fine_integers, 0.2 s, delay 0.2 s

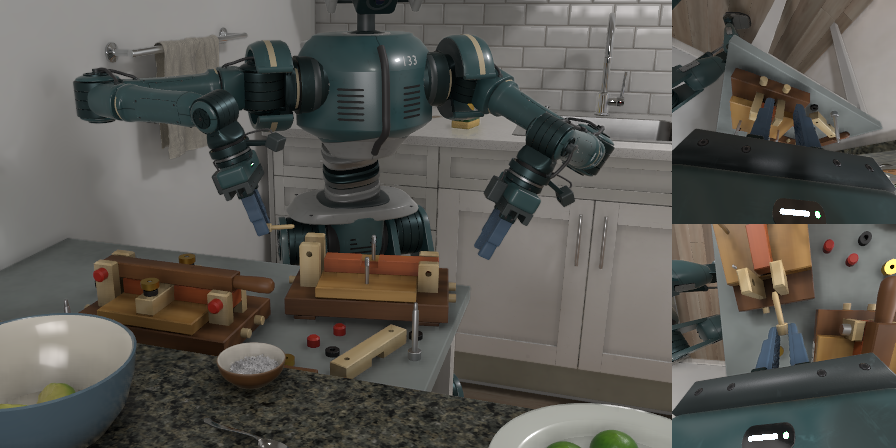R 340 -286 144, 9 33 -94, 93 -36 -4, 13. L 482 61 118, -14 -43 -89, 96 -28 -2, 28. Base. Camera 1537 -494 543, -91 26 -31, 27 96 -1
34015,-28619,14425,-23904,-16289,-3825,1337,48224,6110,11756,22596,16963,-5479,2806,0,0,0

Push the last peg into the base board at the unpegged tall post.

33511,-30347,5691,-24817,-16166,-3279,0,47987,3046,7342,24125,15798,-4979,2806,10,-8,-4
